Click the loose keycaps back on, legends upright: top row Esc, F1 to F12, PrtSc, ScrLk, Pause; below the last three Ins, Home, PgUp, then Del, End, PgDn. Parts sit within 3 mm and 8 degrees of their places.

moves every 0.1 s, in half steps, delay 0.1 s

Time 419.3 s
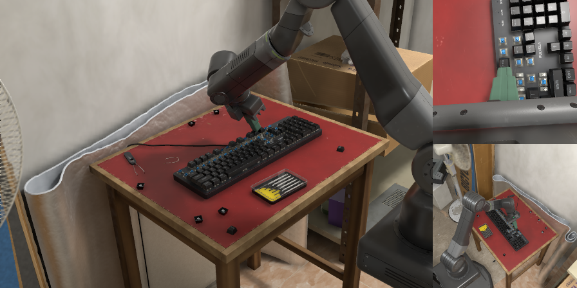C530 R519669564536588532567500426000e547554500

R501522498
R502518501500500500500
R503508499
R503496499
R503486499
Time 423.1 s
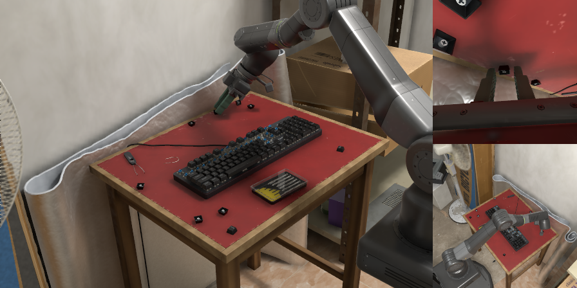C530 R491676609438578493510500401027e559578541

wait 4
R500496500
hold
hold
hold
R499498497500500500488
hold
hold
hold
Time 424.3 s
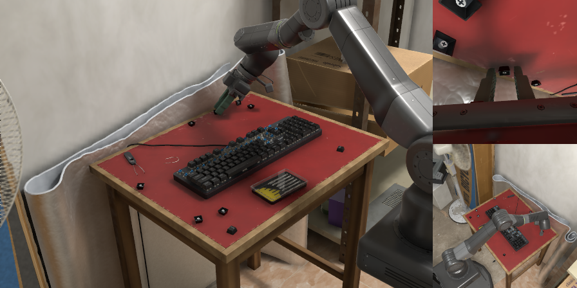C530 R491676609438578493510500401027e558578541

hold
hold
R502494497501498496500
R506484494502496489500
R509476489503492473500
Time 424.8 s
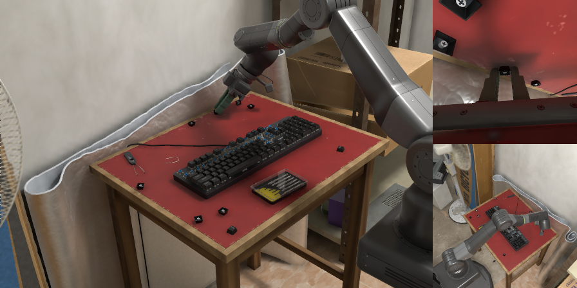C530 R491675609440579493511500401018e558577540

R517474485507486454500
R520478480511482440500
R523486479514482435500
R525492481517482435500
R526498479518482433500
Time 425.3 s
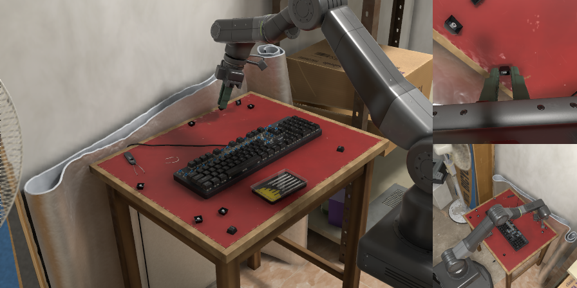C530 R496670605482598496525500403018e547577532

R526502479520482434500
R526508479524482434500
R525516481524482439500
R521524483524484446500
R516526487518488462500
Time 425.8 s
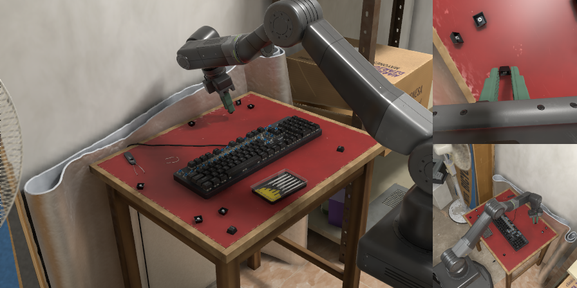C530 R502672600538591517540500409018e534585524

R510520492509494479500
R507510497503498492500
hold
hold
R501498498
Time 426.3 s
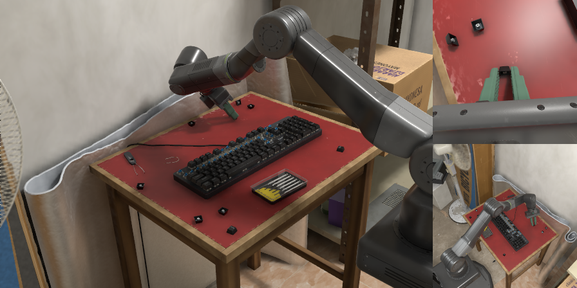C530 R504675599549583525544500410018e531588523

hold
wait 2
R502498501500500500509
hold
R501500498
hold
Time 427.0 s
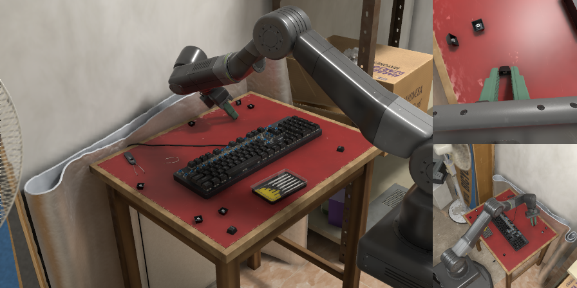C530 R504675599549584524544500410018e531588523

hold
hold
R503498499498500506500
R503498499493500517500
R503496499485500531500
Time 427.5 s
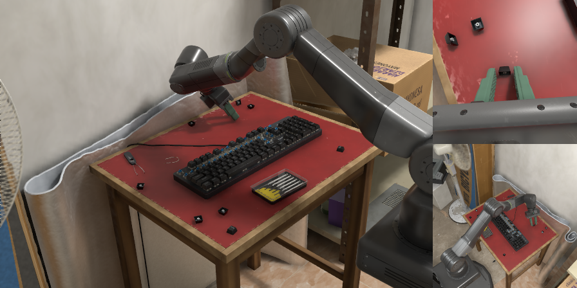C530 R504676599545587522544500410027e533585524

R503494499477500545500
R503492499472500556500
R503492499472500561500
R502494501469498561500
R502496501469498561500
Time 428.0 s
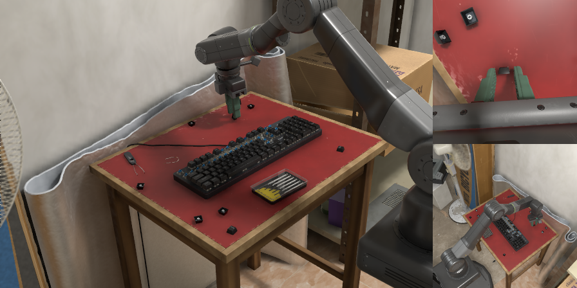C530 R504675599498600499545500411027e548574529

R502498501470500559500
R503502499470500559500
R502502501473498554500
R502504501481498540500
R501506498487500523500
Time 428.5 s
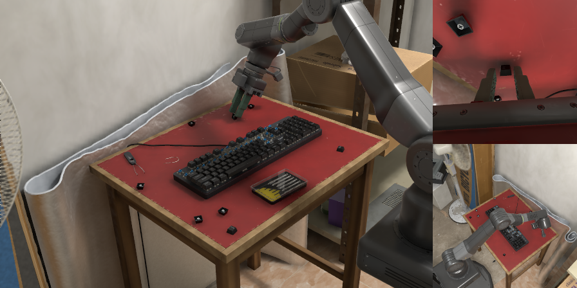C530 R504675600452584476546501411027e561575540

R499502497493500510500
R499500497498500503500
hold
hold
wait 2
R502500497
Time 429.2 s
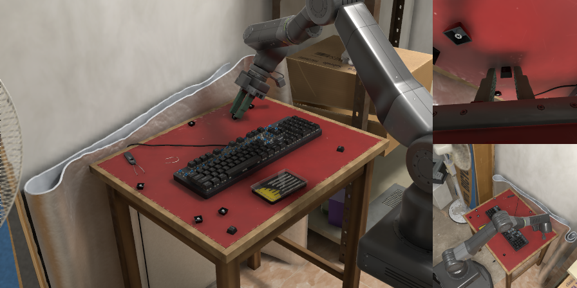C530 R504676600448581474546500411027e562576542

hold
hold
hold
R499498497500500500489
hold
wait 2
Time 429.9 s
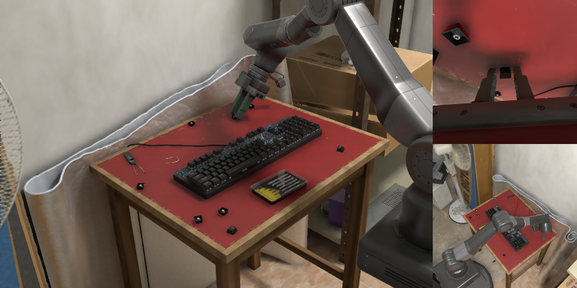C530 R504676600448581473546500411018e562576542

R501496498502500497500
R501492498507500490500
R499488497511500476500
R499488497520500458500
R499490497529500445500
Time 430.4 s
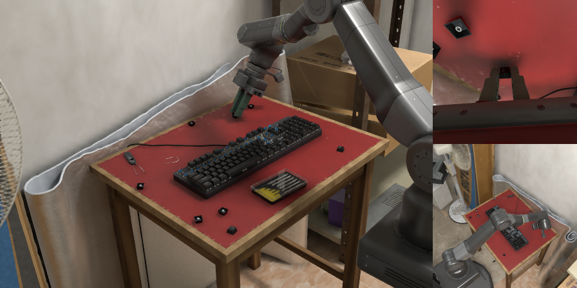C530 R505675600463591481546500411018e558573537

R499494497532500437500
R499498497533500436500
R499500497533500436500
R501500498533500436500
R501500498533500436500
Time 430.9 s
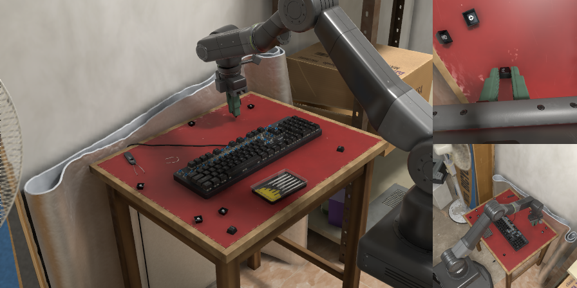C530 R504674599519598510545500411018e542577526

R501502498533500436500
R501506498531500439500
R501510498527500448500
R503510499517500468500
R503508499508500484500
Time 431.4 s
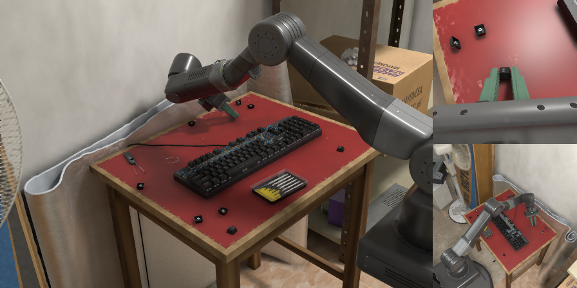C530 R504675599561573531545500411018e527593523

R503504499
hold
hold
R503500499500500500509
hold
hold
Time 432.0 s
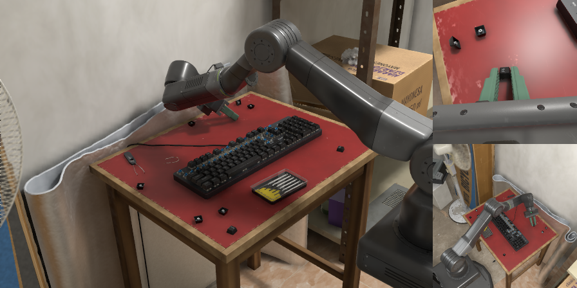C530 R504676599563571532545500411019e526595522

hold
hold
hold
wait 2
R502498501
R503498502
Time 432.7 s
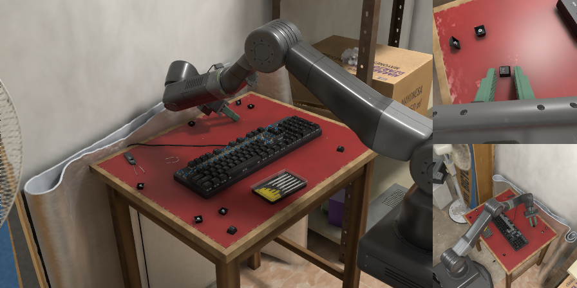C530 R504676599563571532545500411027e526595523

hold
hold
hold
R507498500493500514500
R511498502486502529500
R514498504484504535500
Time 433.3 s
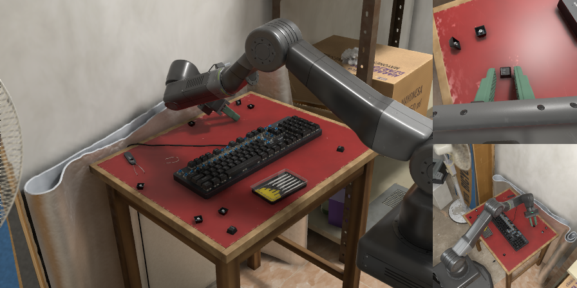C530 R505676600558576529545500411027e529590523

R514498504483504532500
R509496501489504519500
R504498501497502508500
R499500497
R501498498
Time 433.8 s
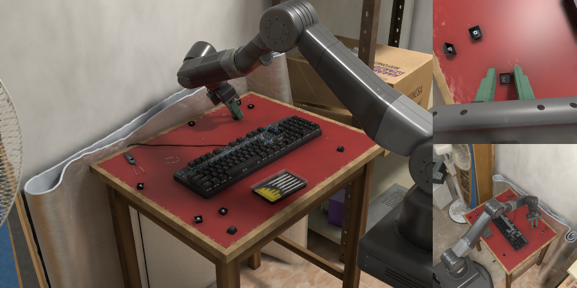C530 R507676601543588521543500410027e535584525

hold
hold
R501498498500500500487
hold
hold
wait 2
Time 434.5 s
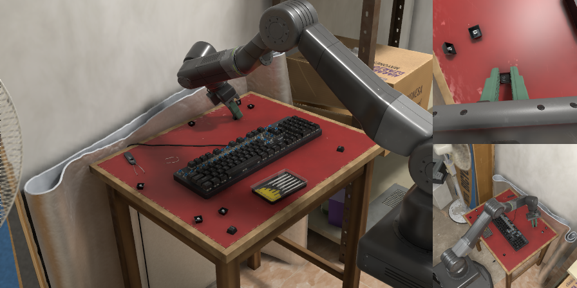C530 R507676601543588521543500410016e535584525

hold
R503496499500500500497
R503488499
R499480490500498500500
R496474471500496500500
R490470443500492500500
R484466412500488500500
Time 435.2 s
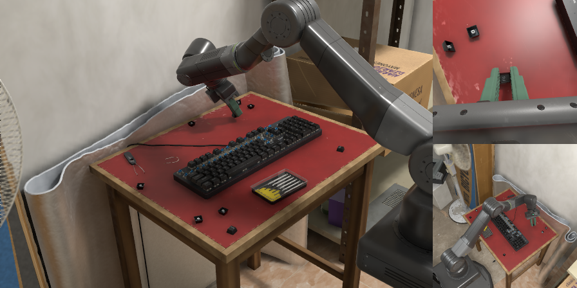C530 R506672597543588521545500411016e535581523

R480466393500486500500
R480470386500486500500
R480478386500484500500
R479484383500484500500
R479490383498484499500
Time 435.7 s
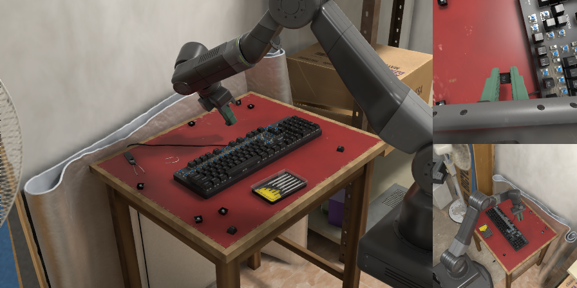C530 R500664565539588529558501419016e537563500

R480498386497486501500
R482506404499488502500
R489512433500492500500
R495512463
R499506487497498501500
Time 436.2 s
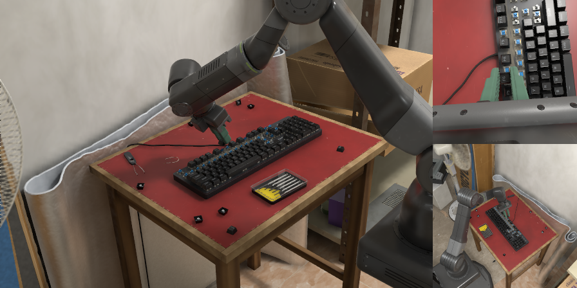C530 R496666543536588532565500424016e537558488

hold
R503498499500500500500
hold
hold
R502502501
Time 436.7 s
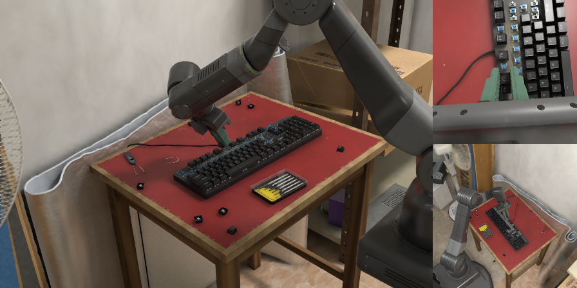C530 R496666543536588532566500425016e537558488

R502506501
R502512501
R503512499
R503510499
hold
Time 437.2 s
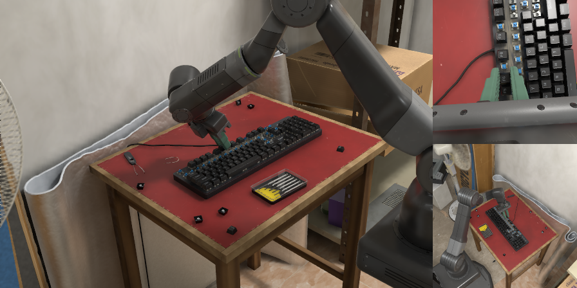C530 R496669543536588532566500425016e536559488

R502502501
hold
hold
R503498499
R503498499500500500504
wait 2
R501494498
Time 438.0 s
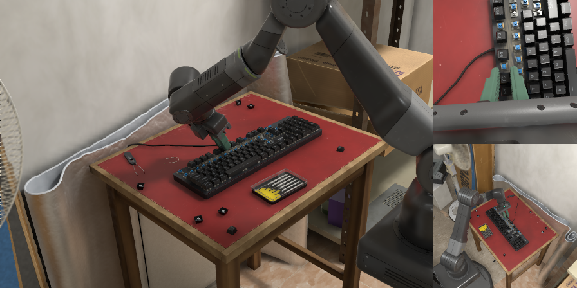C530 R496670543536588532566500425016e535560488

R501490498
R503486499
R503488499
R502492501
hold
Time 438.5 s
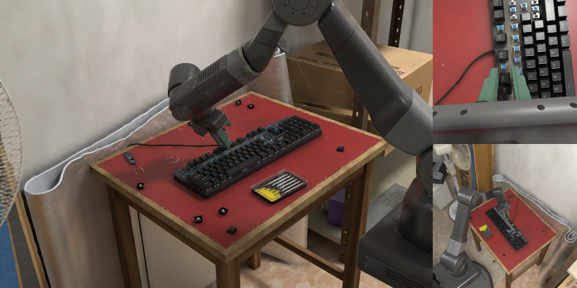C530 R496667543536588532566500425020e536558488

R503498499
hold
R503498499500500500480
hold
hold
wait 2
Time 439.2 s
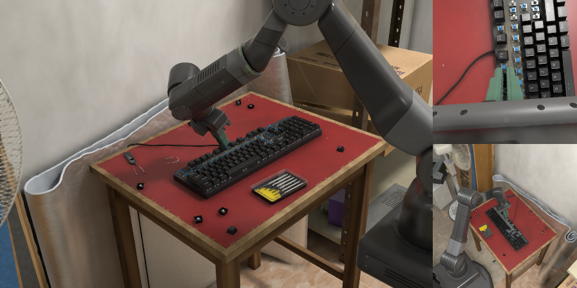C530 R496667543536588532566500425000e537558488

R503504499
R503510499
R502516501
R500520500
R500520500
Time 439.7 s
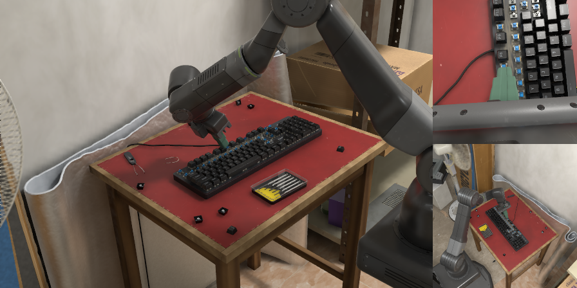C530 R496669543537588532566500425000e535560488

R502522501
R502514501
R502502501
R502492501
R502482501
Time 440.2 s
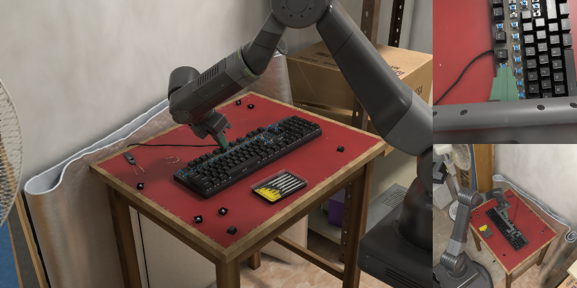C530 R496669543537587532566500425000e536559488

R502482501
hold
hold
hold
R495494511494510508527
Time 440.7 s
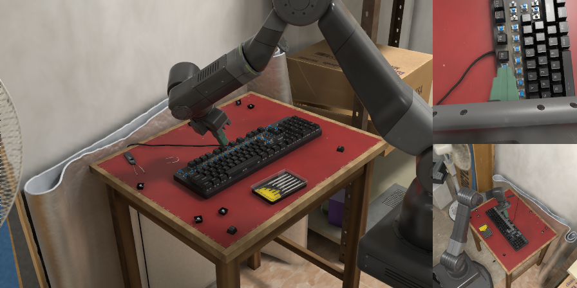C530 R496667543536588532566500425000e537558488

R487490527489524517500
R480490549483540525500
R473494559482552531500
R470496564483556537500
R470498564486556539500
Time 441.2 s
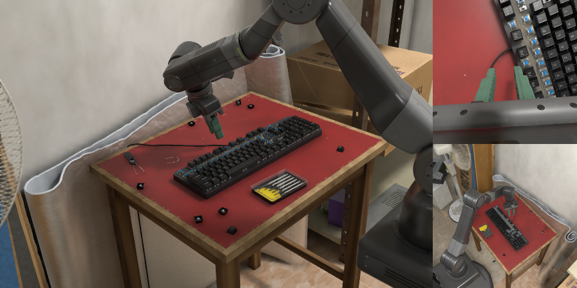C530 R490665554524596510538500408027e538560497

R470498564492556541500
R470500564497558541500
R470502564501558542500
R470504564504556541500
R470506564510556540500
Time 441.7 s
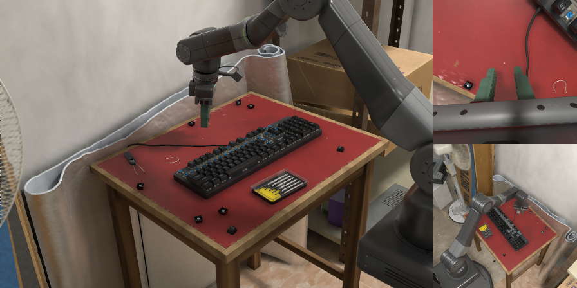C530 R481666573486599503481500402027e544563511

R470508564512556539500
R471510562518556538500
R472514561520556535500
R477514549518546527500
R482514534517532518500
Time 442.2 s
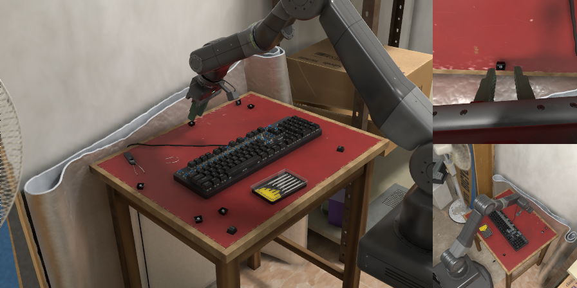C530 R473670589463588530436499423027e544564513

R490508515511516509500
hold
R500498500502500501500
R501498498
hold
hold
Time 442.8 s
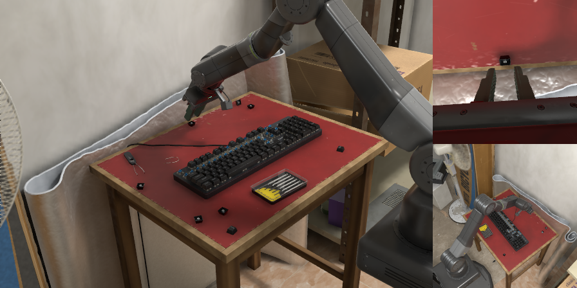C530 R472671591462585537430500428027e542566513

hold
R501510498500502500500
R501522498500504500500
R502526497500504500500
R501520496
R501512498500502500500
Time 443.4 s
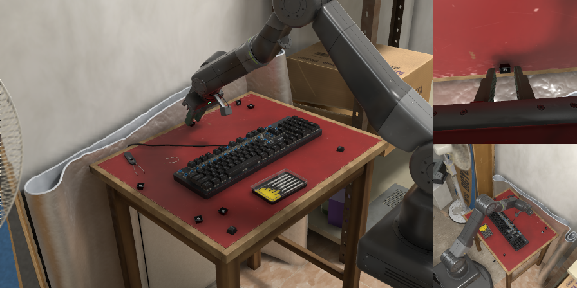C530 R472676591463585538429500430027e540568514

R501504498
hold
hold
R500498500500500500488
hold
R503498499
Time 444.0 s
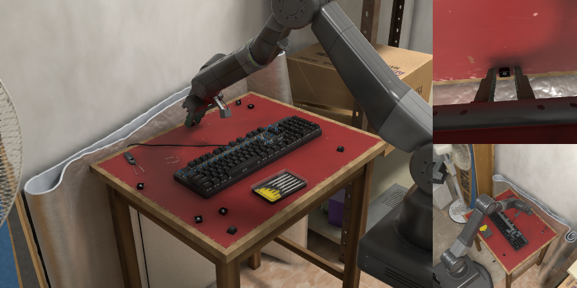C530 R471676591463585538428500430018e540568514

hold
R503498499500498500500
R505494496496494495500
R513488492489486488500
R522486481481472475500
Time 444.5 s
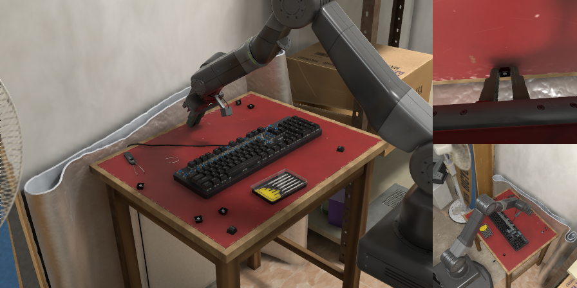C530 R473675590465588533432500427018e541568514

R530490472471460464500
R533492469469454456500
R535494468473452451500
R537496469478452450500
R538498468482452447500
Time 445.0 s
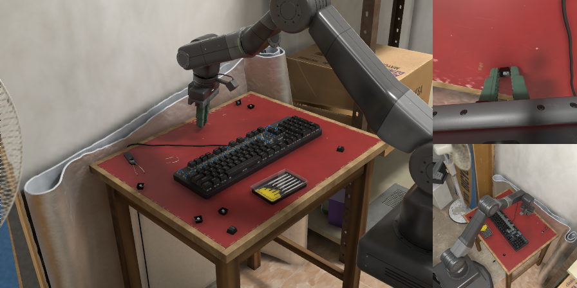C530 R481674583496600502467501406018e538574518

R538500468486452445500
R537500469492452444500
R537500469499452444500
R537502469503452445500
R534506470505456448500
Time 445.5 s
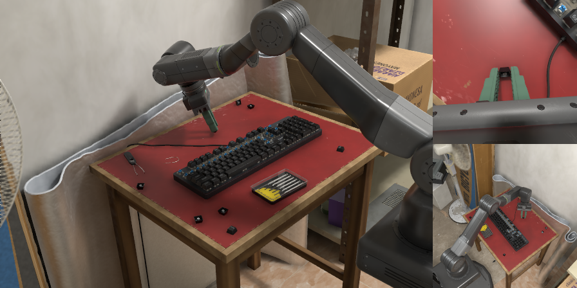C530 R491674575545589506511501401018e527584514

R530508477507462457500
R520510484506476473500
R510510492503490488500
hold
hold
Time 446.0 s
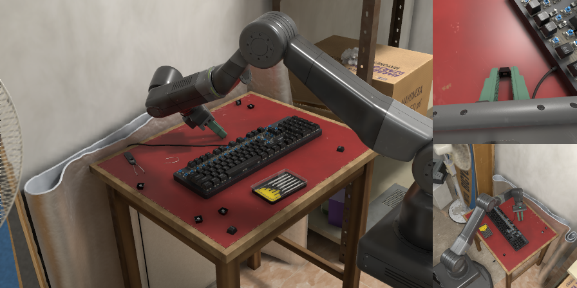C530 R495676571562576519530500405018e522587510

R503498499500500500500
hold
hold
hold
R500498500499500502509
hold
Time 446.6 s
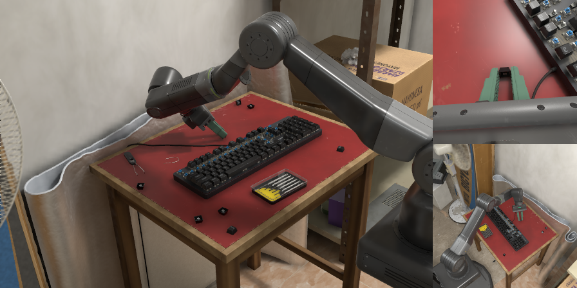C530 R495675571562576519530500405018e522587510

hold
hold
hold
R503500499
hold
R503498499497502512500
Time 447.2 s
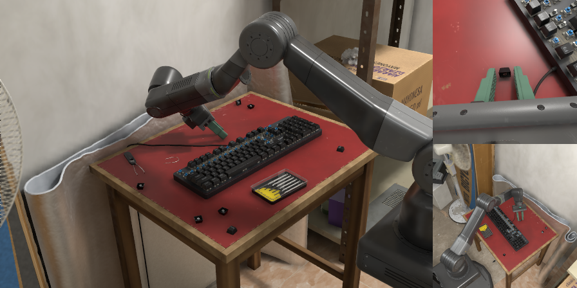C530 R495676571561576519530500405027e522587510

R503496499493502529500
R504492501486500546500
R503492499482498560500
R502492501479500568500
R503494499478500569500
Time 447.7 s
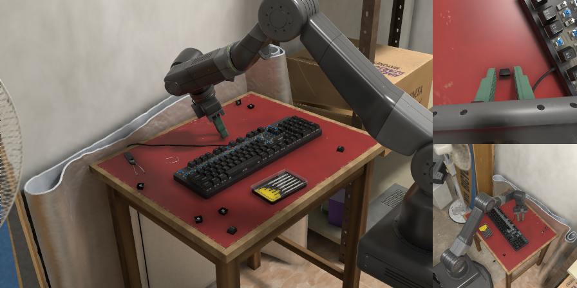C530 R495675571523597507530500405027e537569511

R503496499477500571500
R502496501477500571500
R502498501478500569500
R502502501479500568500
R500504500483500554500
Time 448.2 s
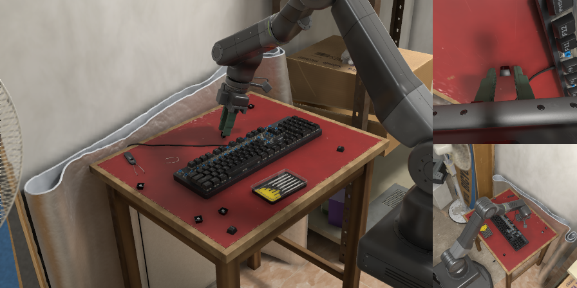C530 R496675571461591487531500405027e555559519

R500506500489500538500
R499504497493500522500
hold
hold
hold
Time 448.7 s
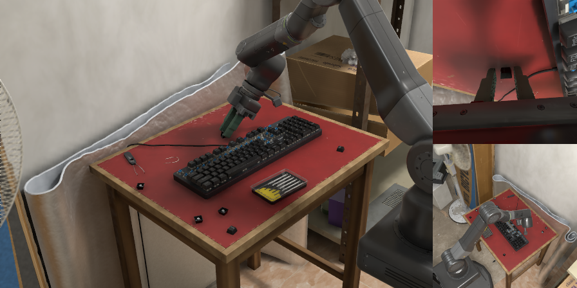C530 R496676571445581482531500405027e559561524

hold
hold
hold
R499500497
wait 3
R500498500500500500489
hold
R501498498
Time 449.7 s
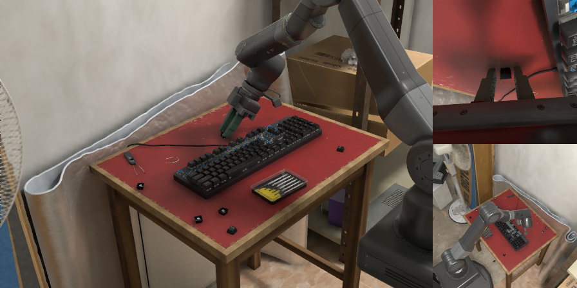C530 R495676571445581482531500405027e559561524

hold
R501496498502500497500
R501492498505500489500
R503488495508500477500
R504490491513500456500
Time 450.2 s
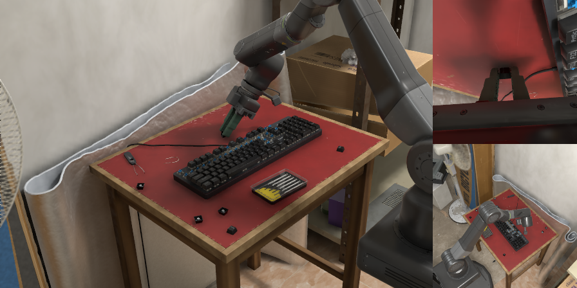C530 R496676571448584483531500405018e559560523

R504492491518500440500
R503494492523500433500
R507496493522500431500
R507498493522500431500
R507500493524500432500
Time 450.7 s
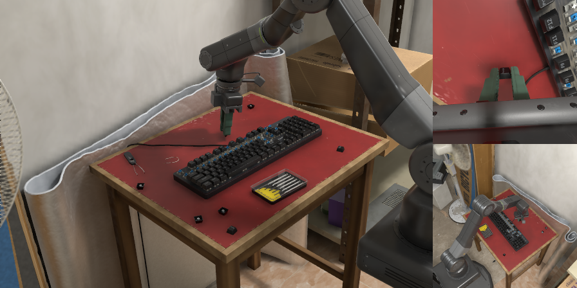C530 R497674570503600500530499405018e543563511

R507502493524500432500
R507504493521500432500
R507508493519500436500
R507508493517500446500
R506510494510500466500
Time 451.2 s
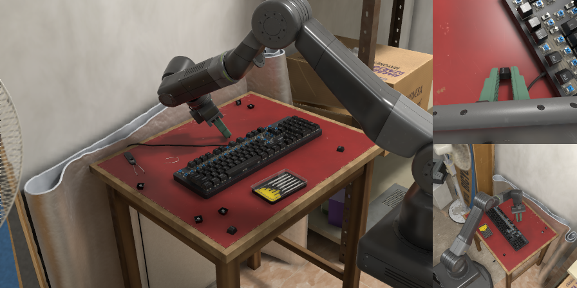C530 R498675568558579519530500405018e524582508

R506508499506500484500
R504504501502500494500
hold
hold
hold
